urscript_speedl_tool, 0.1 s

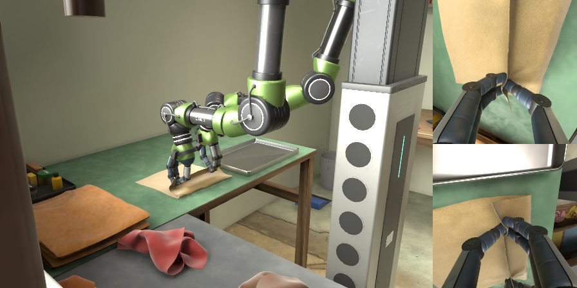R -22 497 1290, 15 98 -15, 70 -21 -68, 0, tips 0 -3 146, 12 5 147, -12 7 147. L -138 496 1171, -24 94 24, 67 34 -66, 0, tips 0 6 145, 12 -4 147, -12 -3 146. Base. Camera 534, 0 30 95, 100 1 0

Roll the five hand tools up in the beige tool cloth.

speedl(in_tool([0.000, 0.000, 0.000, 0.00, 0.00, 0.00]), a=5) # right
rq_move(255) # right
set_thumb([0.000, 0.000, 0.000]) # right
set_index([0.000, 0.000, 0.000]) # right
set_middle([0.000, 0.000, 0.000]) # right
speedl(in_tool([0.000, 0.000, 0.000, 0.00, 0.00, 0.00]), a=5) # left
rq_move(255) # left
set_thumb([0.000, 0.000, 0.000]) # left
set_index([0.000, 0.000, 0.000]) # left
set_middle([0.000, 0.000, 0.000]) # left
set_base([0.000, 0.000, 0.00])
